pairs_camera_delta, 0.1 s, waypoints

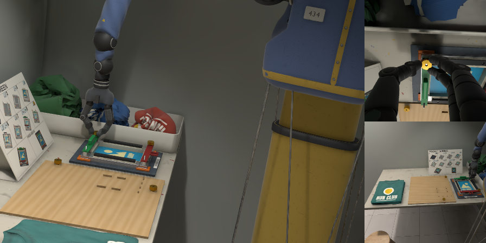R -342 34 2299, -15 95 28, 98 17 -5, 14, tips 0 -19 176, 15 18 177, -15 17 177. Camera 803, 15 -95 -28

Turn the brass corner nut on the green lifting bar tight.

position x=+1 y=-1 z=+1 rotation rx=-5.3 ry=+34.5 rz=+10.3 grip=-13 thumb thumb_x=+0 thumb_y=+10 thumb_z=-4 index index_x=+0 index_y=-8 index_z=-3 middle middle_x=+0 middle_y=-7 middle_z=-2
